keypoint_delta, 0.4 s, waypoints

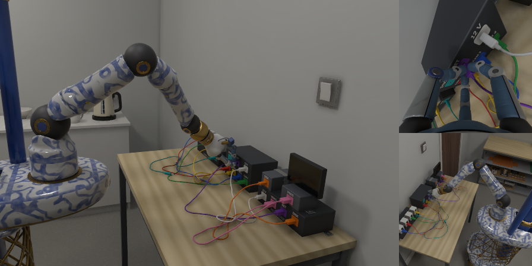R 152 452 1204, 69 66 28, -60 75 -27, 6, tips 0 -6 142, 12 6 145, -13 6 144. Base. Camera 547, 1 27 96, 100 -4 0

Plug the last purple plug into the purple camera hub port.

R510501504504495502497505499t500513491i472485479m528485480 B500500500
